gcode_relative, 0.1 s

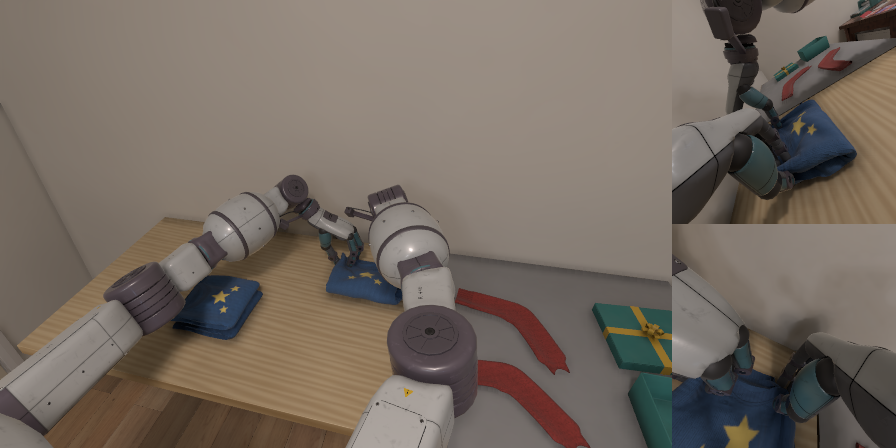R 1059 -53 42, -14 0 -99, 99 -1 -14, 14, tips 23 40 154, 29 75 154, 6 74 154. L 1019 69 38, 4 -14 -99, -25 96 -14, 16, tips 21 -39 153, 30 -76 154, 6 -76 155. Camera 226 -301 752, 75 37 -56, 42 -91 -4

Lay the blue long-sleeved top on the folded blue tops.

T1 G91 G1 X1.0 Y0.1 Z0.1 A0.0 B0.0 C0.0 S16.0
T1 M100 (index) -0.4 1.7 -0.1
T1 M100 (middle) -0.1 1.8 0.1
T2 G91 G1 X0.0 Y0.8 Z0.0 A0.0 B0.0 C0.0 S22.3
T2 M100 (index) 0.0 -1.3 -0.2
